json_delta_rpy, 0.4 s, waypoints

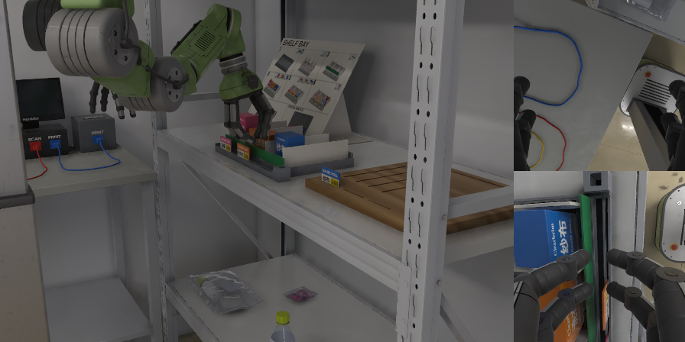R 429 16 82, 22 -15 -96, -97 0 -23, 14, tips 18 -15 147, 18 15 147, -18 15 147, -18 -14 146. L 238 525 81, 0 0 -100, 32 -95 0, 126, tips 18 74 147, 18 -74 147, -18 -74 147, -18 74 147. Base. Camera -166 -1137 359, 45 85 -27, 89 -46 -1

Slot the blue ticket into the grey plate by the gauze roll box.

{"right": {"position": {"x": 31.6, "y": -158.7, "z": 2.3}, "rotation": {"roll": 6.2, "pitch": 6.6, "yaw": 1.7}, "thumb": {"thumb_x": 0.0, "thumb_y": 0.0, "thumb_z": 0.1}, "index": {"index_x": 0.0, "index_y": 0.3, "index_z": 0.1}, "middle": {"middle_x": 0.0, "middle_y": -0.4, "middle_z": -0.1}, "ring": {"ring_x": 0.0, "ring_y": 0.0, "ring_z": -0.4}}, "left": {"position": {"x": 0.0, "y": -0.1, "z": 0.1}}}
